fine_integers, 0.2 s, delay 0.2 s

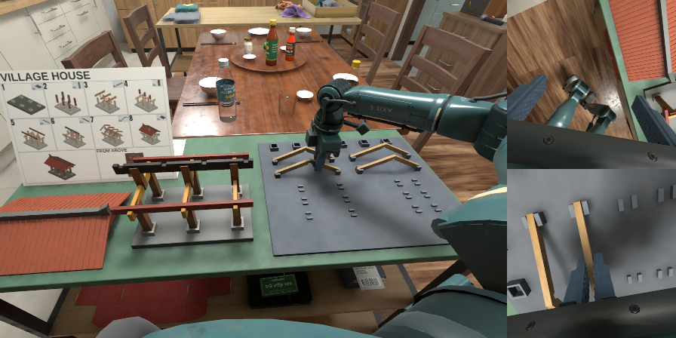R 478 -418 43, 0 0 -100, -93 37 0, 8. L 410 312 278, 1 1 -100, 58 -82 0, 110. Base. Head -26 43. Camera 104 -36 497, 66 -32 -68, -44 -90 0
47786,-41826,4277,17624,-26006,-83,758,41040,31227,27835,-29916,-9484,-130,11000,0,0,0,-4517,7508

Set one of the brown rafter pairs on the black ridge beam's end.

47790,-41825,5271,17634,-26002,-80,29,41021,31243,27840,-29915,-9485,-129,11000,-2,-5,0,-4510,7508
